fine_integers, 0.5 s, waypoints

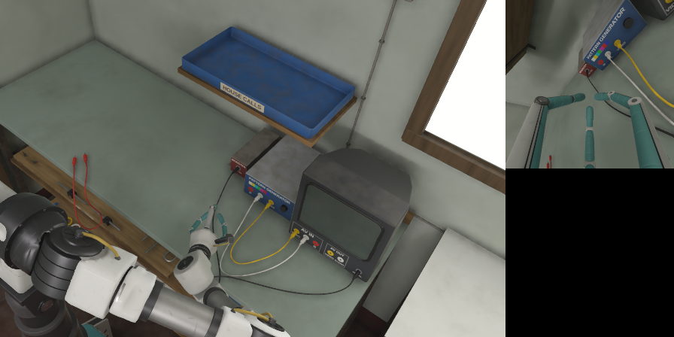R 517 -167 98, 84 41 -36, -34 -13 -93, 22, tips 0 -17 200, 15 9 199, -15 9 199. Base. Camera -183 -690 1283, 58 34 -74, 57 -81 8
51745,-16730,9816,-16866,10844,-7077,2218,0,-1721,19982,1524,892,19939,-1527,874,19938,0,0,0

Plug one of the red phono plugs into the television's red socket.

48625,2936,9899,-17714,10082,-6550,2236,0,-1726,19941,1518,844,19958,-1527,866,19922,4,11,1
